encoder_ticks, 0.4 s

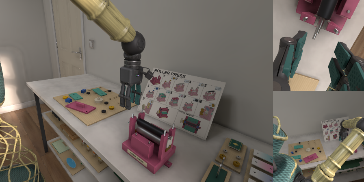R joints 137 33 22 96 -48 -56 81, 787 -332 190, 1 0 -100, -82 -57 -1, 49. Torso joints 617. Base. Camera 634 -857 442, 30 89 -35, 95 -29 7
3602,2420,2299,3138,1498,1407,2973,49,617,0,0,2048

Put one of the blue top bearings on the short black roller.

3633,2365,2321,3276,1484,1471,3051,49,617,0,0,2048
